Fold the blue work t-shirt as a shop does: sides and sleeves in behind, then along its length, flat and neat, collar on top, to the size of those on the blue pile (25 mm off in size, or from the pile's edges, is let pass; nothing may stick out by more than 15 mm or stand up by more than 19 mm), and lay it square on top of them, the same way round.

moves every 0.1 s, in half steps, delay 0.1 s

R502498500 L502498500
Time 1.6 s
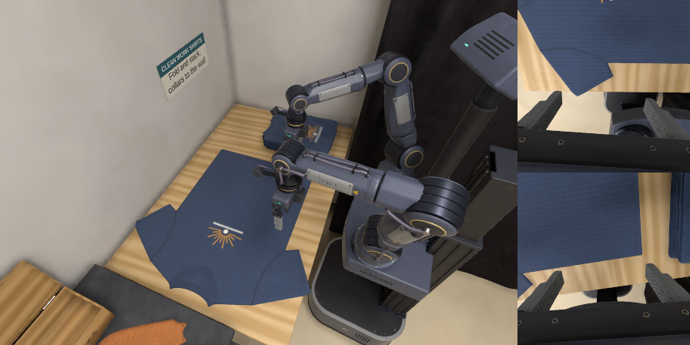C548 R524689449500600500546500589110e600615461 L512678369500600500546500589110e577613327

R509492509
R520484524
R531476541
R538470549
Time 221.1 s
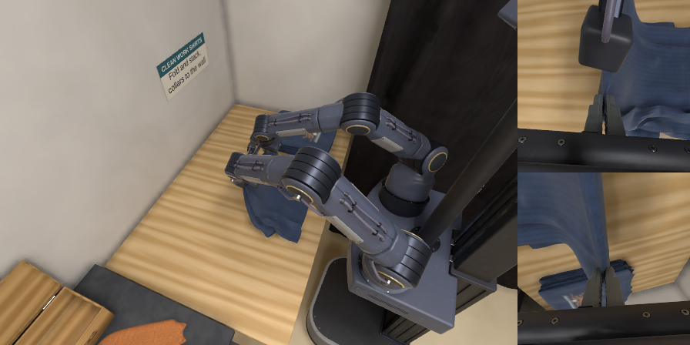C548 R499696459503588547410482540005e560613400 L481696419505586551590518460003e520604341

R540430475498504498500e541460485 L534430479498504500500
R538428475498506498500 L532428476498506500500
R536428473500506498500 L528428476500506500500
R534432473500506498500 L526432476498506498500
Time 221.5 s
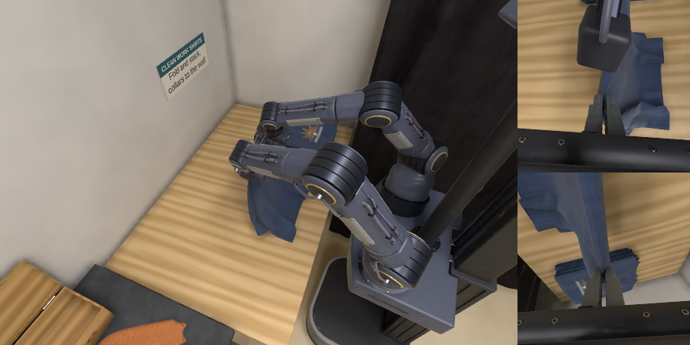C548 R506682454505589546411483543005e569603396 L487682415507586550589517457003e529596334

R534434471500508498500 L524434476498508498500
R533438469500510498500 L522438476498508500500
R533442467500510498500 L520442474498510500500
R531448466498510498500e529486484 L520448474498510500500
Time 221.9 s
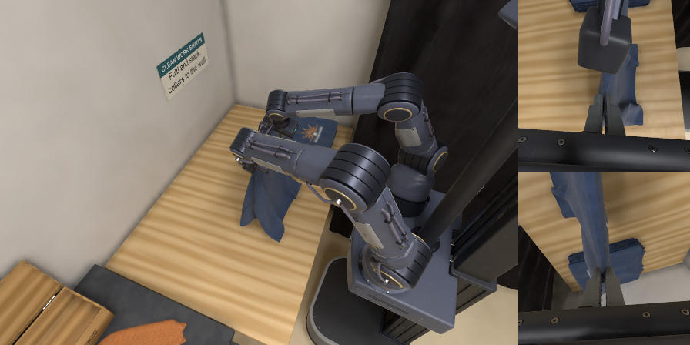C548 R513669448508588546413484547005e578597394 L492669409510587549587516453003e535591327

R531456466498510498500e525490484 L518456473498510500500
R529462462498512498500e523492484 L514460473496510500500
R527466462498512498500e519494487 L512466471496512500500
R525470462496512498500e515494489 L510470473496514500500
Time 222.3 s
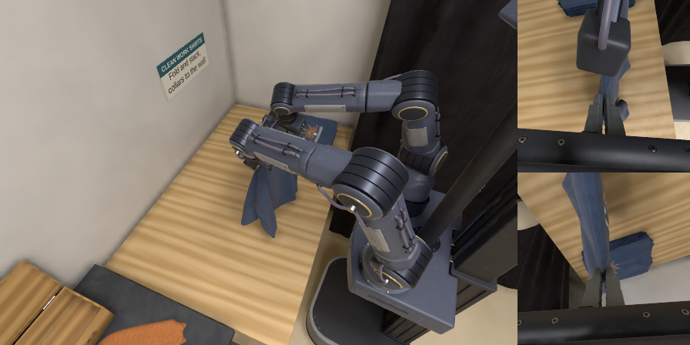C548 R519660440513589544417485554005e584594391 L495660404514588546583515446003e540589323

R523476464496512498500e511498491 L508476475498512500500
R521480466496512498500e507498491 L506478476498512500500
R518484471496512498500 L506484478498510500500
R516486475496510498500 L503486484498508502500
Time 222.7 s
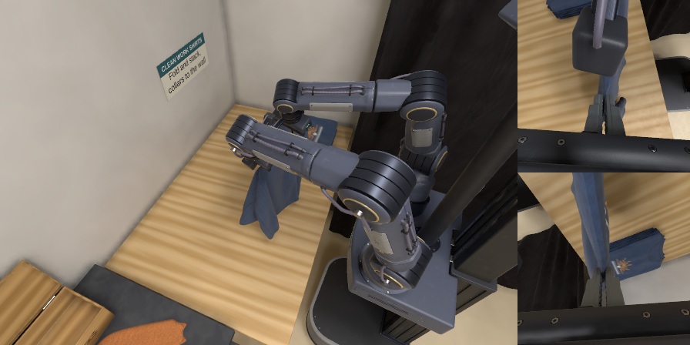C548 R523655433517590541422488561005e588593388 L496655398518588543578514439003e541588320

R514490481498508498500 L503490488498506502500
R509492487 L505492492498506500500
hold
R504498498
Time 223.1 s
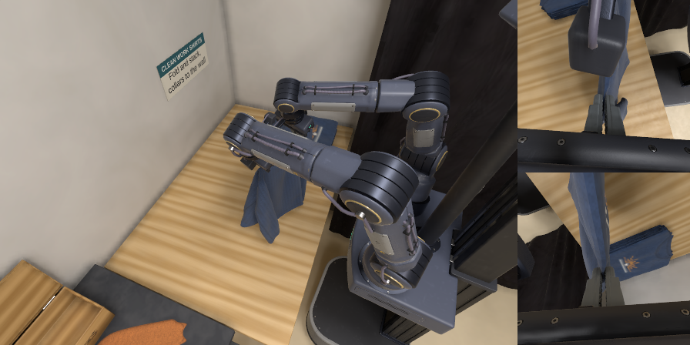C548 R525653429520590539424489564005e589593387 L496653396519589541575514435003e542588319

hold
hold
L504498498
hold
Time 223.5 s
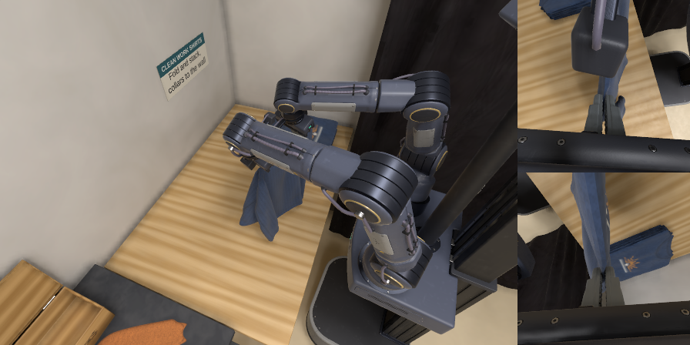C548 R525653429520590539424489564005e589593387 L496653396520589541575514435003e542588319

B500501500
B500508493
L502498500 B499523482
R500498498500502500500 B499539469
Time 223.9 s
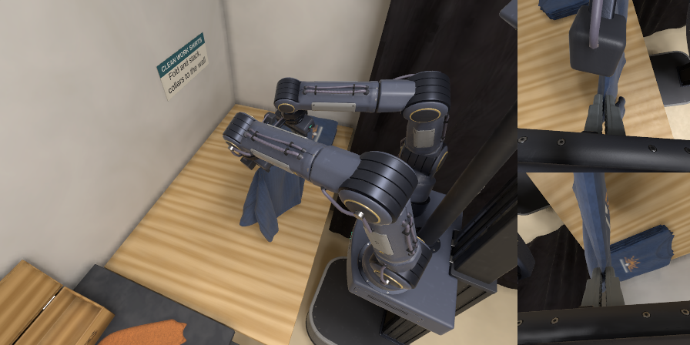C548 R525653429520590539425489565005e588593386 L496653396520589541575514435003e541588318

B500550460
B501557454
B500556454
B500551458
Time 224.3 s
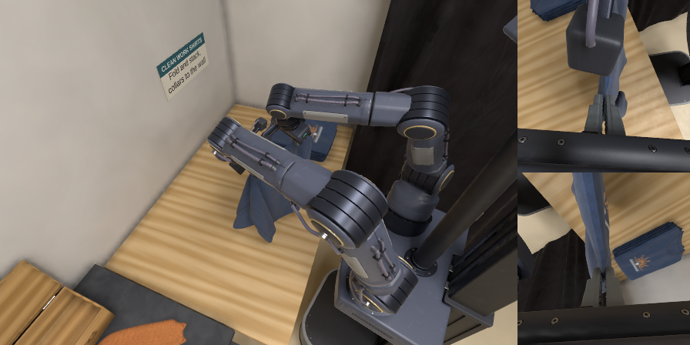C548 R522653420525590536434489574005e582593373 L490653390525589539566514426003e527588310

L506498502500500502500 B500541467
B500526479
hold
hold
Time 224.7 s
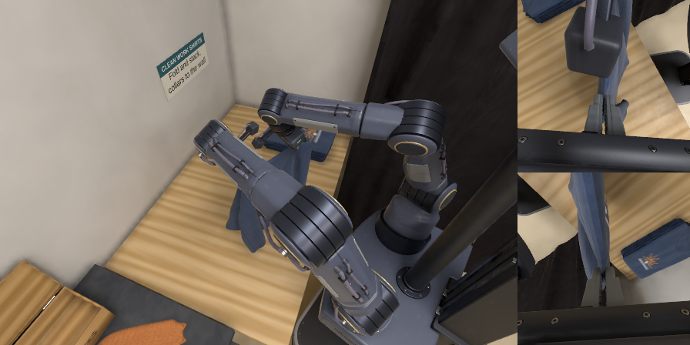C548 R520653414528590533440489579005e574593361 L485654388527589536560514421003e515588304

hold
hold
hold
hold
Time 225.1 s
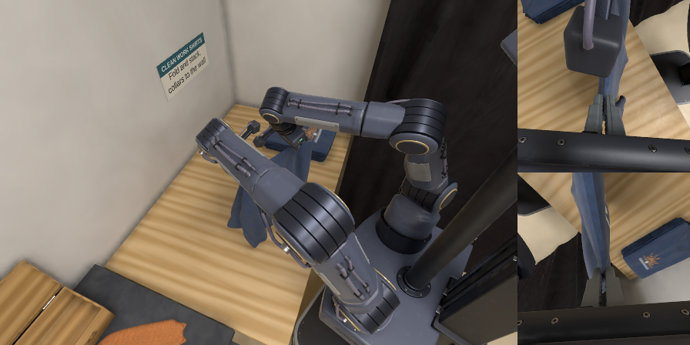C548 R521653415528590533440489579005e574593361 L486653389527589536560514421003e514588304

hold
hold
hold
hold
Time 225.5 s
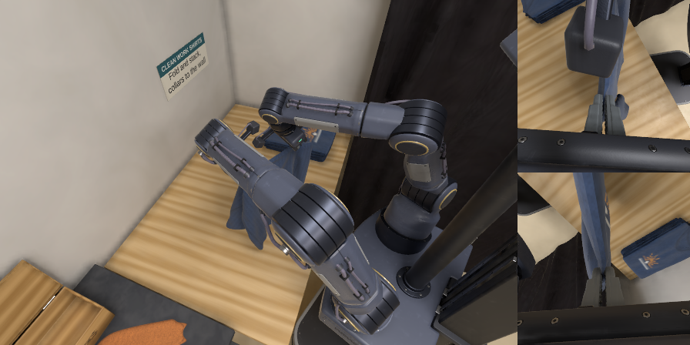C548 R521653415528590533440489579005e574593360 L486653388527589536560514421003e514588303

hold
hold
hold
hold
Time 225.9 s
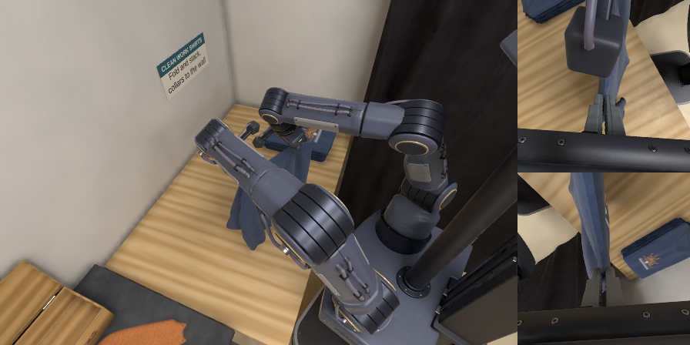C548 R521653415528590533440489579005e574593360 L486653388527589536560514421003e514588304

hold
hold
hold
hold
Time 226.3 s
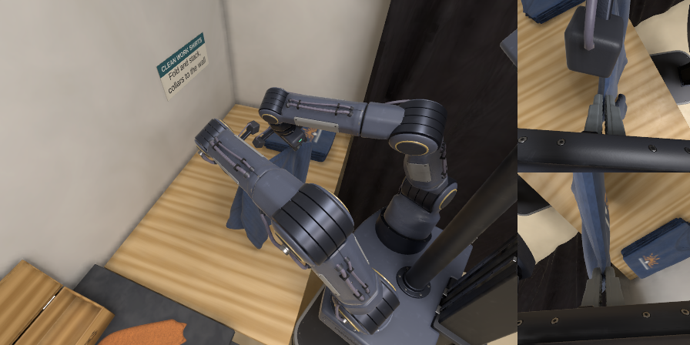C548 R521653415528590533440489579005e574593360 L486653388527589536560514421003e514588304

hold
hold
hold
hold
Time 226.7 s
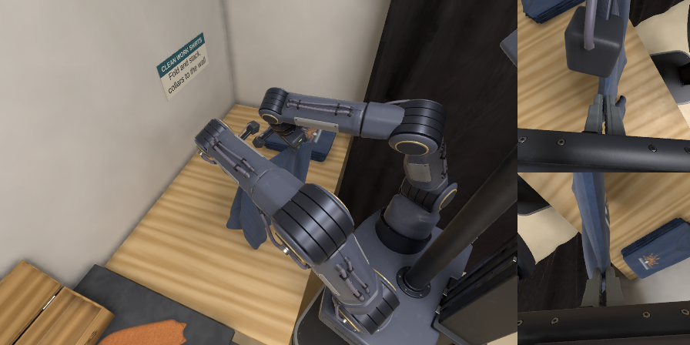C548 R521653415528590533440489579005e574593360 L486653388527589536560514421003e514588304

hold
hold
hold
hold
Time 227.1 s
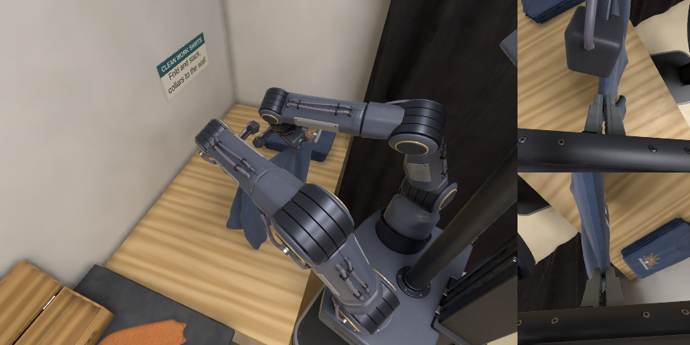C548 R521653415528590533440489579005e574593360 L486653388527589536560514421003e514588304

hold
hold
hold
hold
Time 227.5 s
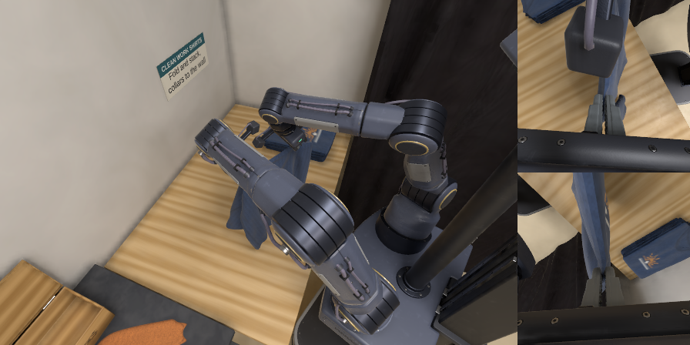C548 R521653415528590533440489579005e574593360 L486653388527589536560514421003e514588304

hold
hold
R504500494498502500500 L502498496
R505500488496504500500 L503498492500502500500
R507498483494506500500 L503498486498504502500
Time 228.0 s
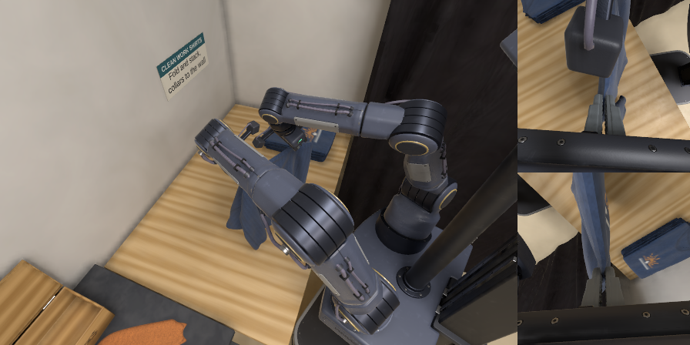C548 R521654414528590533440490580005e574593360 L486653388527589536560514421003e514588303

R508498477494508498500 L503498482498506502500
R511498469492508497500 L504500480498508502500
R511500461490510497500 L502500476496510502500
R511500457488514497500 L502500470496510504500
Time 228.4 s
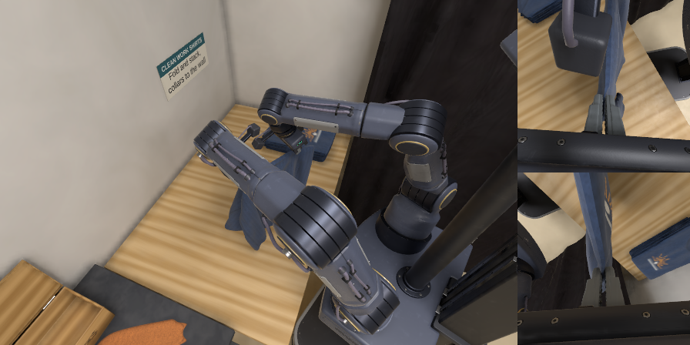C548 R522654410531591528444494583005e574593360 L486653385528590534557514419003e515588302

R512500453488516495500 L501498466496510504500
R512500445486516495500 L501498462496512504500
R511498439484516497500 L499500460496512504500
R509498437482518497500e499504492 L499500458496514504500
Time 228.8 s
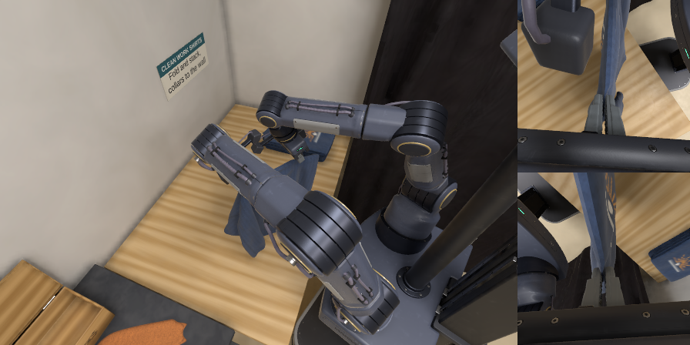C548 R524654400536592517453503588005e575593359 L486654378528591530550512414003e516587299

R507500432482520497500 L496500456494514504500
R504502428480522496500 L492500453494514504500
R500500428480522496500 L490500453494514506500
R494500427478522496500 L486498453496514506500
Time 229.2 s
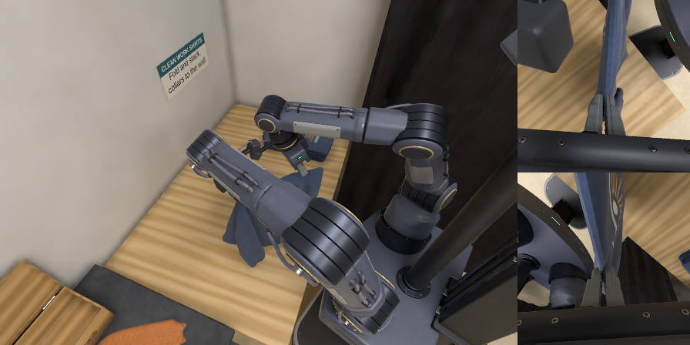C548 R525654386539592500465515593005e575594358 L484654369529593524541510409003e517587296

R488500427478522496500 L480500450496514506500
R482500424476522496500e483506511 L472500452496514504500
R478500424476522496500e486502525 L470500451494514506500
R476500422474522496500e487500531 L470500449494514506500
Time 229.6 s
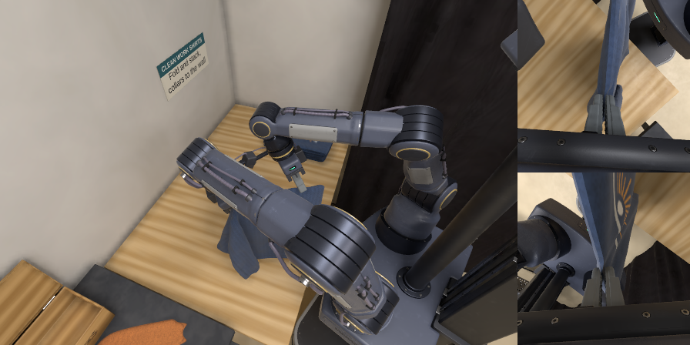C548 R522654370541589480480530593004e572595358 L480654359528594518532509406003e518587293

R476500422474522498500e490500529 L472500448496514506500
R474500418474522498500e490500523 L470500447496512506500
R472500418476520500500 L470500445496512506500
R472500420476518502500 L470500445496510506500
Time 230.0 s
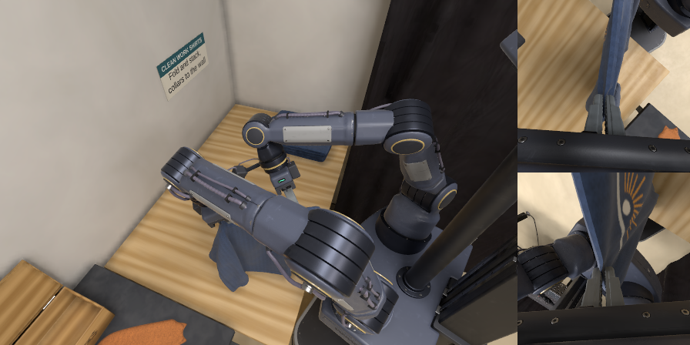C548 R516655354538583459496546589004e570595364 L473655348526596512522506403003e518587292

R474502422478518502500 L472500446496510504500
R474502426482516503500 L474500446496508504500
R472502430486514501500 L472500448496506504500
R467500433486510501500 L470502449496506504500
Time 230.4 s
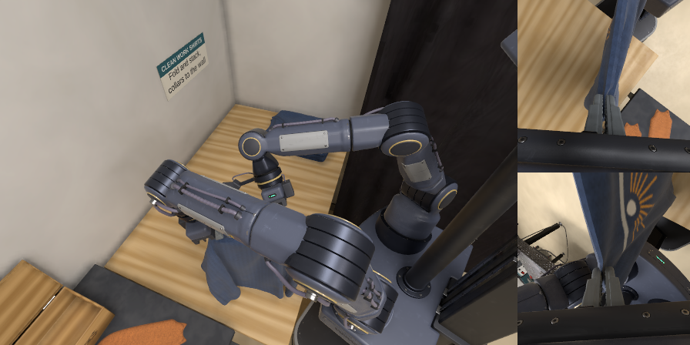C548 R510655338532576443506559581004e568596363 L466655337524597508515504401003e518587290

R465502439488508501500e475524484 L466502453496504504500
R462502445490508503500e473528482 L463502457496504504500
R462504449490508501500e471528486 L463502461496504504500
R463504455492506501500e471528492 L465502463496504504500
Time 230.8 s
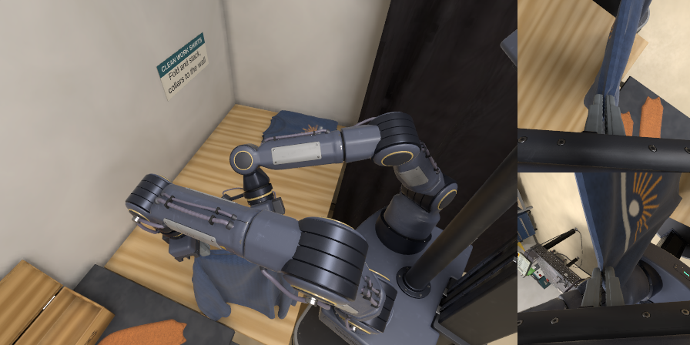C548 R503656324528571435510565575004e564601360 L459656327522597504512502401003e516588290

R467504459492506501500e470528494 L467502467
R471504464 L472504472498502502500
R474504468496504502500 L476504472500504502500
R480506468496504502500 L480506474
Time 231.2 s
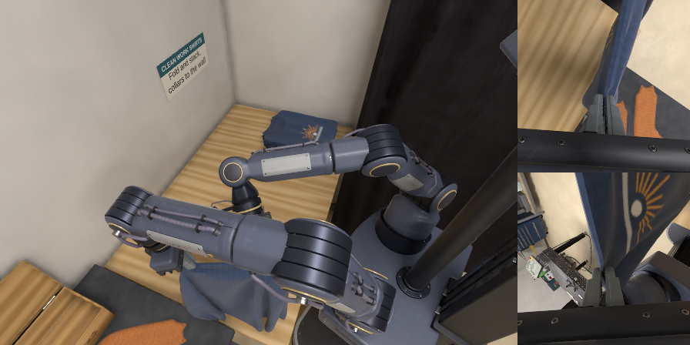C548 R495657316526567431513568572004e558607358 L452657319521598502510500401003e513590291

R484508473496504502500 L484508479
R488508479 L487508483500502502500
R489508485498502500500 L489508485
R495508488 L493506489
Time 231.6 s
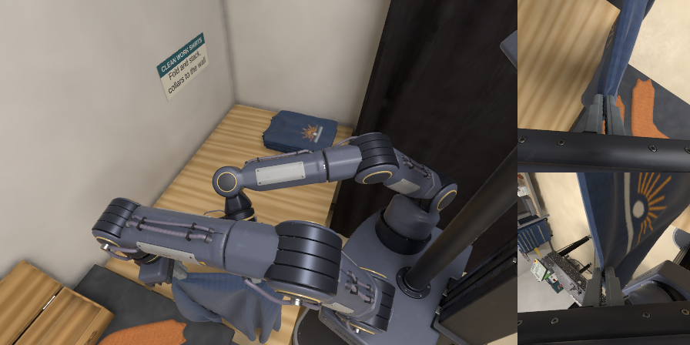C548 R491659310524566429514570570004e555610357 L447659315520598502508500400003e510591292

R497504492 L496504494
R500502496 L500502498
hold
hold
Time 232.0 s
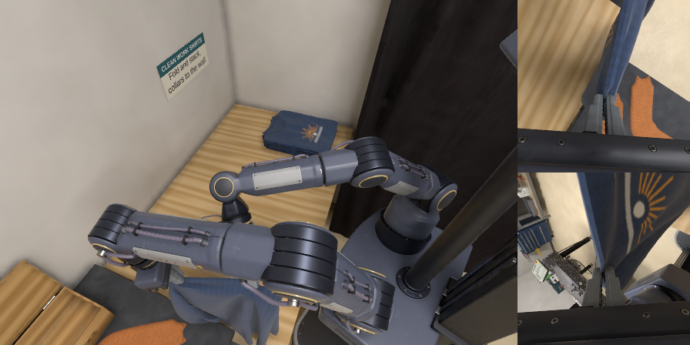C548 R489660308524566429515570570004e553612356 L446660313520598502508500400003e509591292

hold
hold
hold
L504496500
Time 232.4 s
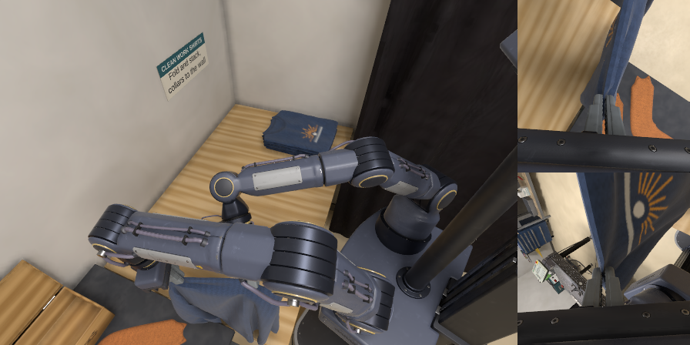C548 R489660308524566429515570570004e553612356 L446660313520598502508500400003e509591292

hold
R506498500
hold
hold
hold
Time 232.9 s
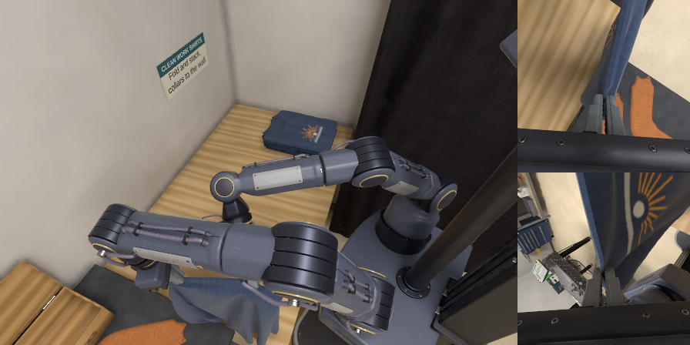C548 R489660308524566429515570570004e554612356 L446660313520598502508500400003e509591292

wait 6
R504500504 L504500504500502500500
R505502508 L505502508
R507506513500502500500 L507506515500502498500
R509508515 L509508519
R511510519502502500500 L510510523500502500500
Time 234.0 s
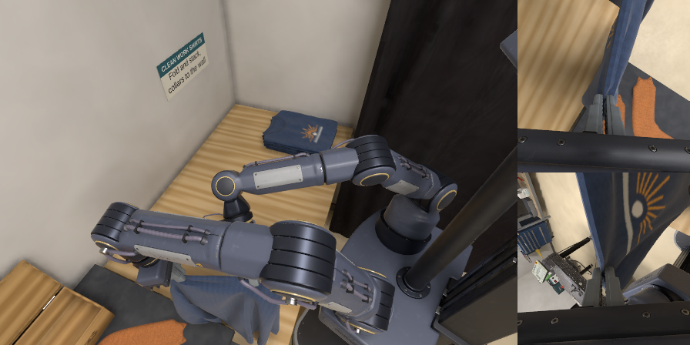C548 R490661309523566428515570570004e554611357 L446661314521598502507500400003e509592292

R512512523504502500500 L512512525500502500500
R514514527504502500500 L514514529500504498500
R514516529504502498500 L513516535
R513518535504502498500e504494500 L515516541500504498500
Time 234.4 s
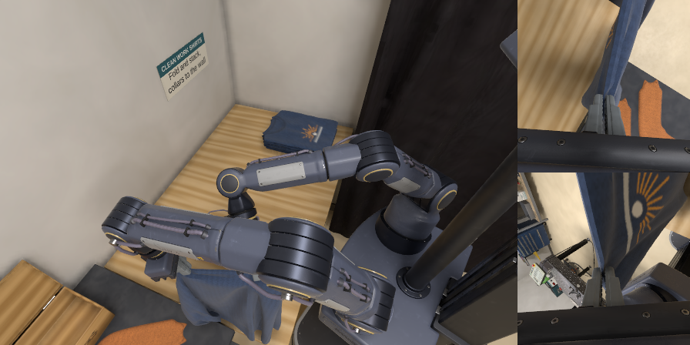C548 R492665315522568430516569571004e556609358 L448664321522597501505500400003e508592293

R515518541506502498500 L516518545500504498500
R517518543508502497500 L516518547500504498500
R518520548508500495500 L518520554500506498500
R518524550508500495500 L518524556500506496500
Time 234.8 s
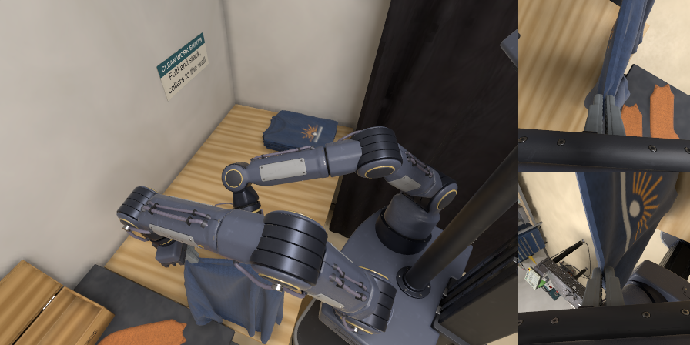C548 R494669323522570433519565574004e557607358 L451669330524597501502500400003e506593296

R516528551510500497500 L518528556500506496500
R518534552512500495500 L518532556500506494500
R518536550512500495500 L518534556500506496500
R518542550512500495500e492510497 L517540558500506496500
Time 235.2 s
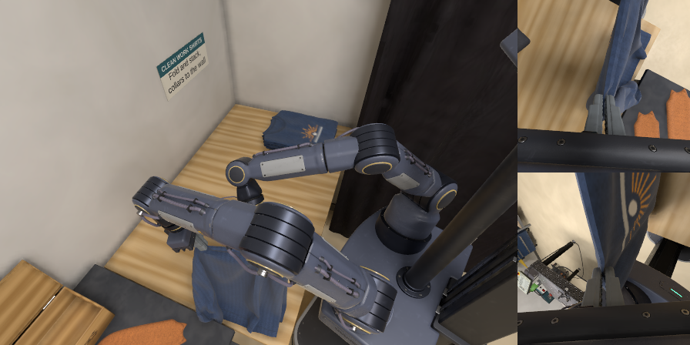C548 R497675334525574438521558578004e557607360 L454675342528596499498500400003e502595302

R518546552514500495500 L519546558500506494500
R516548549514502495500 L518546556500506494500
R516550551514502495500 L519548558500506496500
R518550552512500495500 L520550556502504496500e478526544
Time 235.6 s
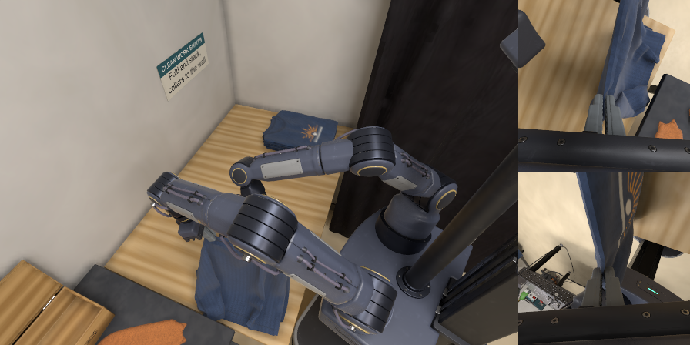C548 R499684343527579444523551583004e555609360 L456684352531595498494500400003e497600309

R520552552512500495500 L520554556502504496500
R518554550512502495500 L518554554502506496500
R518556550512502495500e480524498 L518554554502506496500
R516556549512500495500 L516554553502504496500
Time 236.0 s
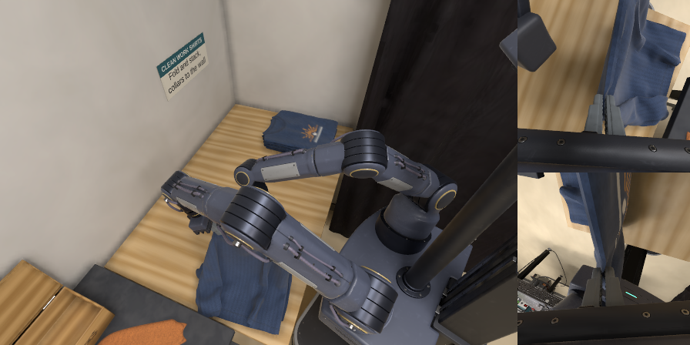C548 R503697355530582452526542587004e552611362 L460697365535594498490501401003e492605318

R516554545510498495500 L518554552502504496500
R516554545510498495500 L516552549502506496500
R516554545508498497500 L516552547500506498500
R515552543508498497500 L514552545500506498500
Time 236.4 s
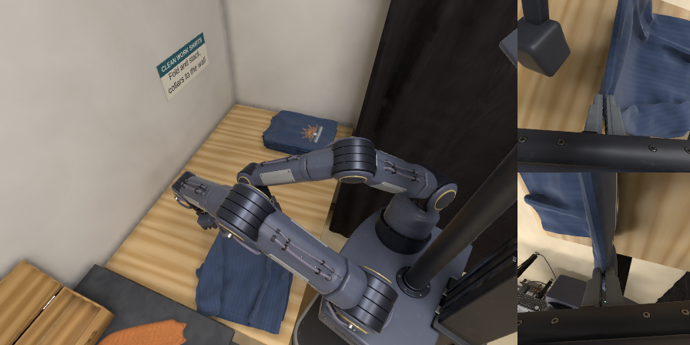C548 R505707363533584458526535590004e548617362 L463707375538593498487503401003e488613326

R515552541508498497500 L516552545502506498500
R513550539508500497500e480534502 L515550543502506498500
R513548537508502499500 L515546539502506498500
R513544533508502499500 L513544537502506498500
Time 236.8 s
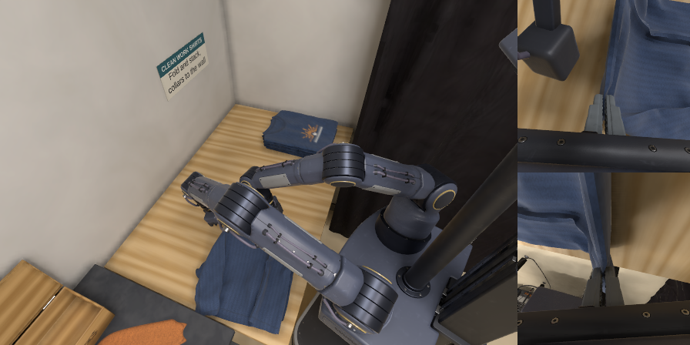C548 R507718372536586463526529592004e544623364 L465718384539592496483504402003e485622335

R513542533508502499500 L513542535
R512542531506502498500 L512542531502504500500
R510538529504502500500 L510538529502504500500
R510534523504500500500 L510534527
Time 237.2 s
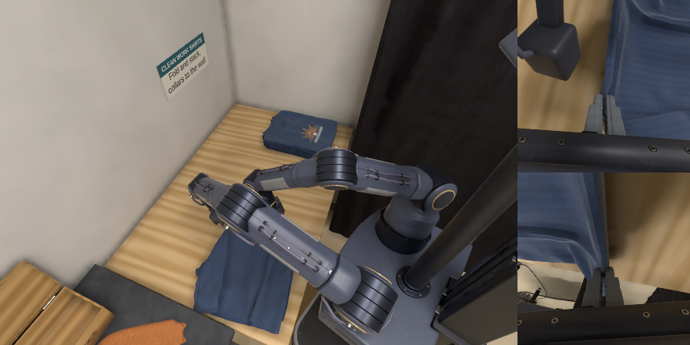C548 R510729380536587467528524593004e541628366 L468729392540591496479505402003e483631341

R510532523 L510530525500502500500
R508528521502500498500 L508526521502502500500
R507524519502500498500 L509524519502502500500
R505520514504500500500 L507520515500502500500
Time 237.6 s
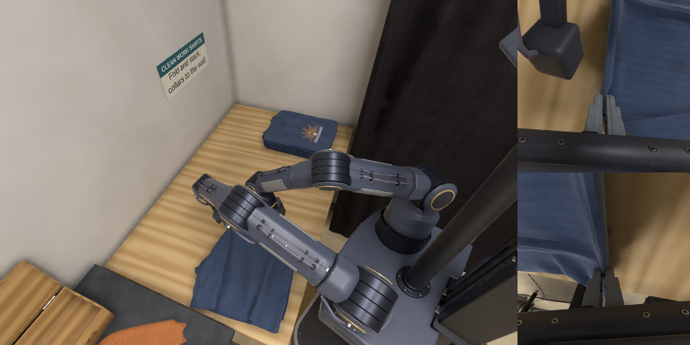C548 R511735385537587468528522593004e538632369 L469735397541591496478506403003e483638346

R507516513 L505514510
R507512509e494514500 L505512508
R504508506 L504508506
R502504502
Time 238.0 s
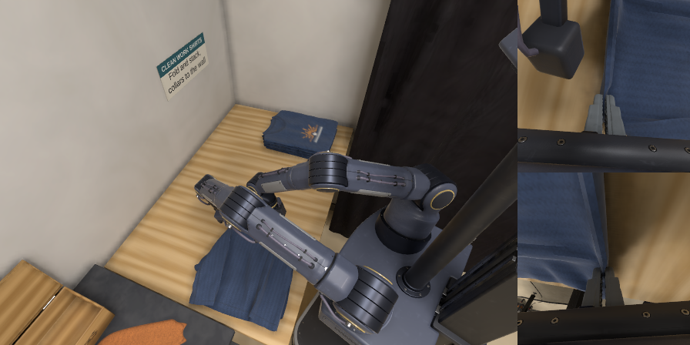C548 R512739387537588469528521594004e537634369 L469738399541591495477505403003e483641348

hold
L502498500
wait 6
R502500500500500500538 L504498500500502500539
hold
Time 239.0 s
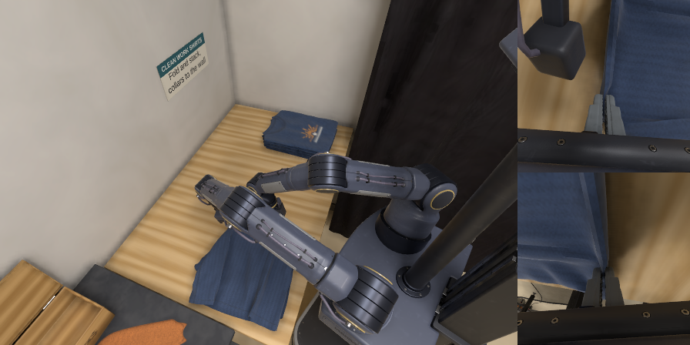C548 R512739387537588470528521594004e537635369 L470739400541591495477505403003e483642348

hold
hold
hold
hold
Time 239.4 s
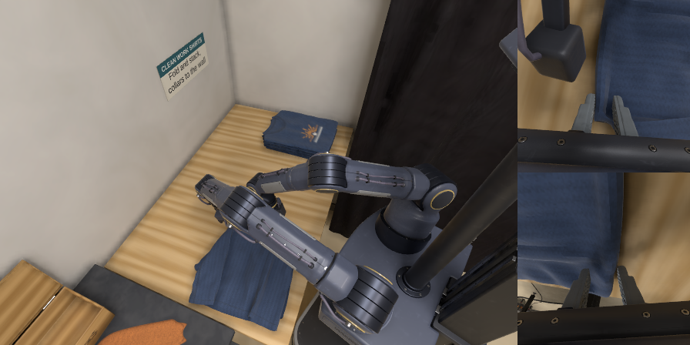C548 R512739387537588470528521594042e537635369 L470739400541591495476505403030e483642349

hold
hold
R498492502 L494484502
R494480506 L484458503
R489470509 L476442504500498502500
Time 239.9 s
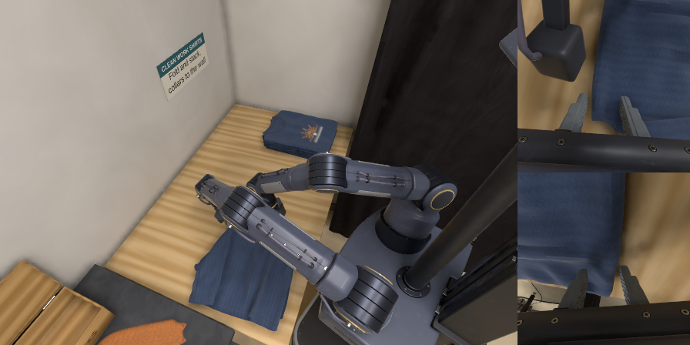C548 R511739387537588470528521594042e537635369 L469738400541591495476505403042e483642348

R487468511 L480444500
R487468511 L486456497500494504500
R491470511 L493468491499486508500
R493472509 L495476488497478512500
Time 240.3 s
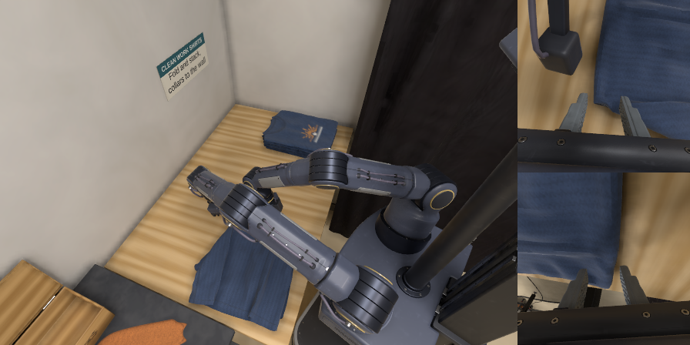C548 R508733389537588470528521594042e538633371 L464727400539592496478505403042e484637347

R497474508502502502500 L497478486497476514500e517454489
R499478508504504504500 L499478486499476516500
R501480510504506506500 L499478484499476516500
R501482510505508508500 L500480480497476516500
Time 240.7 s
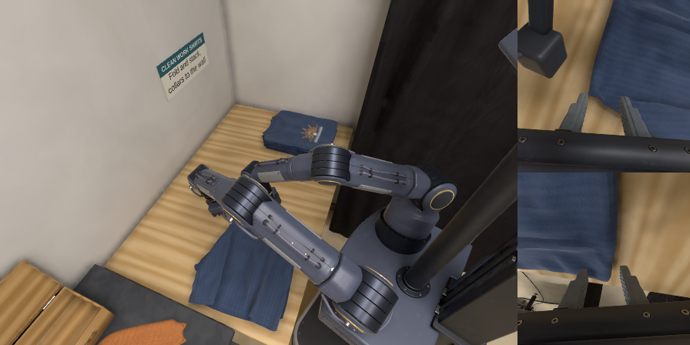C548 R507728391536589470529520594042e539630372 L463724398532595499492502400042e487627343

R503482512505508510500 L502480478497474516500
R507482515507508511500 L504480474497474516500
R509482519507508511500e513478491 L504482472497472518500
R507484519507510511500 L504484472497472518500
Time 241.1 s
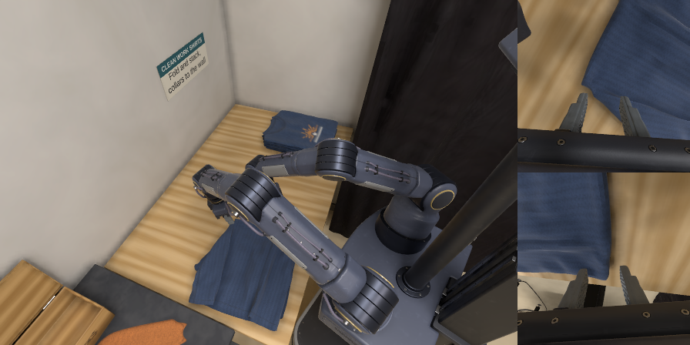C548 R507724394527592472533518593042e542624371 L463719393520598503513500401042e491617340

R506484521507510511500 L504484470497470518500
R508484521507510511500 L507486468497470518500
R508484521507510511500 L507486466496470520500
R507486519507510511500 L507488464496472520500
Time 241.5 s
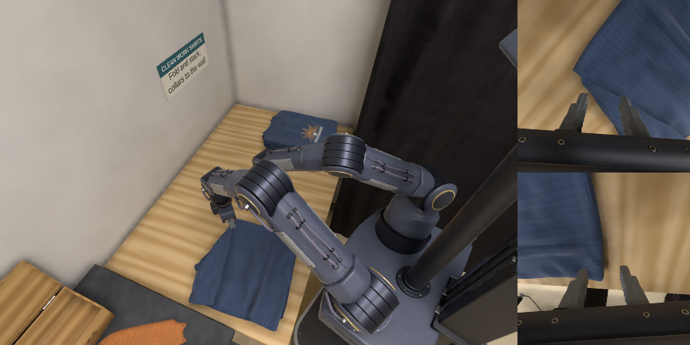C548 R508721398518595475538516591042e545620369 L464716387506600503533501406042e498608337

R507488517509508511500 L507488462497470518500
R505488516509508513500 L507490462497470518500
R505488514507510513500 L507490462496468520500
R501490512507510513500 L509492463499468516500
